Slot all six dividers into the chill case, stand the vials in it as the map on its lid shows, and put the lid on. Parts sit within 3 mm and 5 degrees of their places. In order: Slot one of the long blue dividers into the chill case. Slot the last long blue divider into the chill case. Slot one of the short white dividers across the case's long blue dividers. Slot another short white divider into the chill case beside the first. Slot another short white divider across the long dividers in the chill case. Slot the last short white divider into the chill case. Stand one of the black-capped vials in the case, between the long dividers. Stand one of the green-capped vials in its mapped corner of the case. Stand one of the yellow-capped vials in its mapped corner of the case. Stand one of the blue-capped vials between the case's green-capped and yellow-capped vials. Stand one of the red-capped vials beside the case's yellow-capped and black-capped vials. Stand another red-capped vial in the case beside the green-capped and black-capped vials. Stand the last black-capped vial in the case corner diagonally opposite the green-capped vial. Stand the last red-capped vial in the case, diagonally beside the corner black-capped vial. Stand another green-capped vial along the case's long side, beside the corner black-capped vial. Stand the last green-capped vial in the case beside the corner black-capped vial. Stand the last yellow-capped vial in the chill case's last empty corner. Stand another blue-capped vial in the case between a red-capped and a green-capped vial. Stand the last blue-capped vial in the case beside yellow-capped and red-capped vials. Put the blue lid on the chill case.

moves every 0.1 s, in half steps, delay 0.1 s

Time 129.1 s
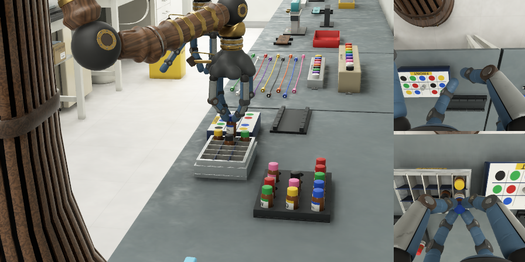C518 R520627675500600500584501555017t500481678i519500678m500518678r483500678e442566607 L503613759500600500447500585012t500516679i646500658m500484679r354500658e477490844

hold
hold
R498522498
R495546497
R495548497
R498536498
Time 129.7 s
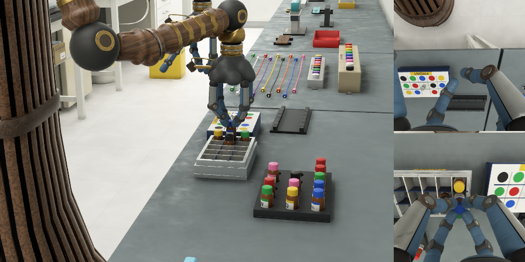C518 R520632675500600500584501555017t500481678i519500678m500518678r483500678e440567608 L503613759501600500447500585012t500516679i646500658m500484679r354500658e476490845

R498518498
R496504499
hold
hold
R497498496500498500500t500508495i488500493m500488493r512500493
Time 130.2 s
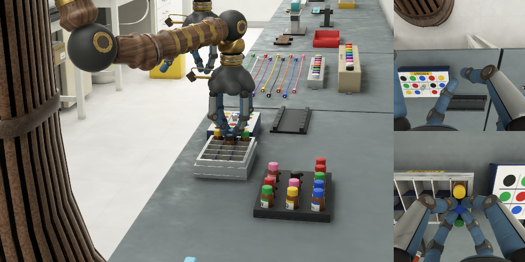C518 R520637675500600500584500555017t500481678i519500678m500518678r483500678e439567608 L503613759501600500447500585012t500516679i646500658m500484679r354500658e476490845

R498498498500496500500t500503499i496500498m500496498r504500498
R498498498t500499500i501500500m500501500r499500500
R498498498t500499500i501500500m500501500r499500500
Rt500498500i502500500m500502500r498500500
Rt500498500i502500500m500502500r498500500
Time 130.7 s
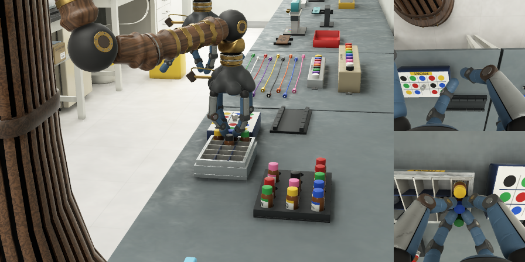C518 R520637675500600500583500556020t500480679i521500679m500520679r481500679e440567608 L503613759501600500447500585012t500516679i646500658m500484679r354500658e476490845

R498496498t500497500i503500500m500503500r497500500
R497492496t500498500i502500500m500503500r497500500
R501470492m500503500r497500500
R510450485t500499500e522488483
R535458461r498500500e535480473
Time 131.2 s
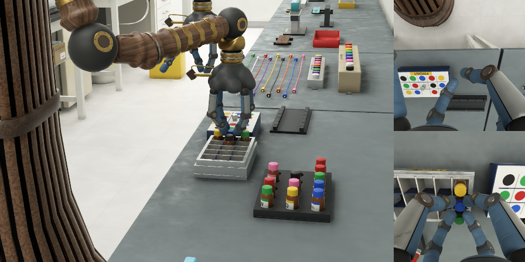C518 R521634674500600500583500556027t500477679i524500678m500523679r478500679e440567608 L503613759501600500447500585012t500516679i646500658m500484679r354500658e476490845

R560478435e542474468
R570492424e546470465
R574498421e546468467
R574498421e547468471
R570496422e545466472
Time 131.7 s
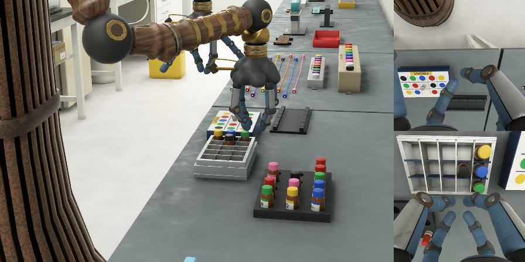C518 R537629658499600500583501556029t500476678i524500678m500524679r476500679e450560599 L503613759501600500447500585012t500516679i646500658m500484679r354500658e477490844

R570496424500502498500e545464476
R570498422e548462479
R570500424e550462481
R569500426e549462487
R563502431e547462492
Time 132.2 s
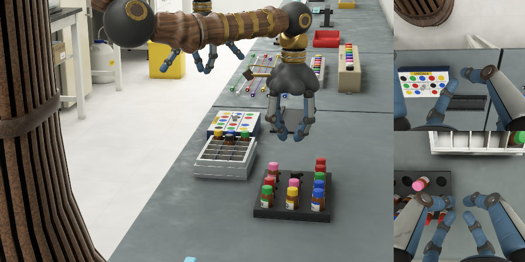C518 R557629637499600500583501555029t500476678i524500678m500524679r476500679e463550592 L502613759501600500447500585012t500516679i646500658m500484679r354500658e476490845

R556506438500502498500e546462498
R540518454
R523526473
R506518487
hold
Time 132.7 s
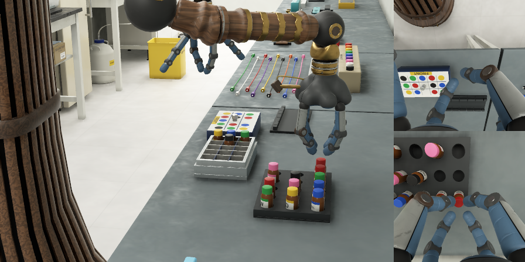C518 R572633622499600500584501555029t500476678i524500678m500524679r476500679e473542592 L503613759501600500447500585012t500516679i646500658m500484679r354500658e476490845

R496500499
hold
R496502499
R496512499502502500500
R496522499502504500500
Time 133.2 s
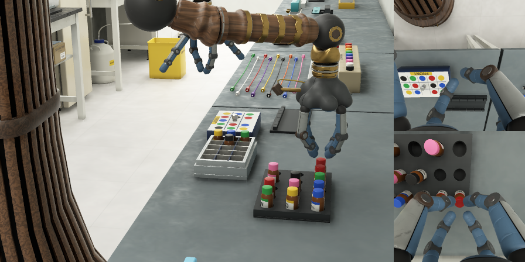C518 R572634622500600499584500555029t500476678i524500678m500524679r476500679e473542593 L502613759501600500447500585012t500516679i646500658m500484679r354500658e476490845

R496524501
R496520501
R498510498
hold
hold
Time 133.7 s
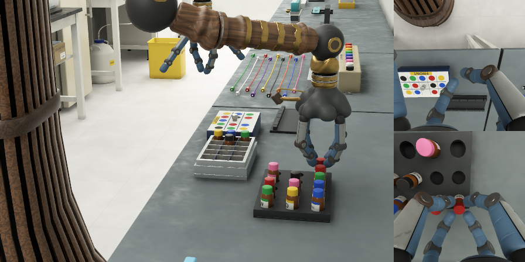C518 R572640622500600500585500553029t500476678i524500678m500524679r476500679e474543595 L503613759501600500447500585012t500516679i646500658m500484679r354500658e476490845

hold
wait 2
R498498498500498500500t500504500i496500500m500495500r504500500
R498498498500494500500
Rt500504500i496500500m500495500r504500500
Rt500504500i495500500m500495500r505500500
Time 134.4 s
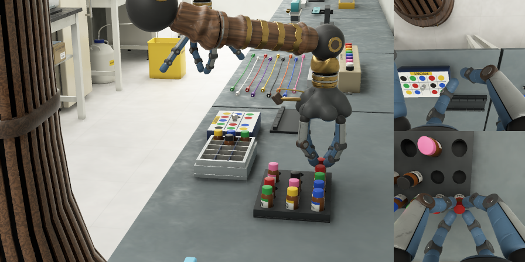C518 R572640622500600500583500555022t500479679i521500679m500520679r479500679e474543595 L503613759501600500447500585012t500516679i646500658m500484679r354500658e476490845

Rt500504500m500497500r505500500
Rt500501500i499500500m500498499r501500500
R496500499t500504497i493500496m500492495r507500496
R496496499t500509494i487500492m500485491r513500492
R496474499t500512493i482500489m500481489r517500489
R494446501i483500490m500482490r516500490
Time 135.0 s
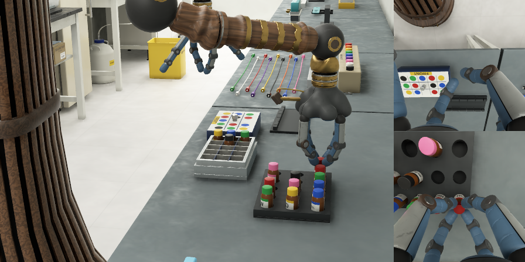C518 R571639622500600500583500555017t500481678i518500678m500518678r482500678e474543594 L503613759500600500447500585012t500516679i646500658m500484679r354500658e476490845

R483424510i484500491r516500491
R468414520m500483491e482500474
R456414530500500500500e479504477
R444424536e476512485
R430452548e467524498
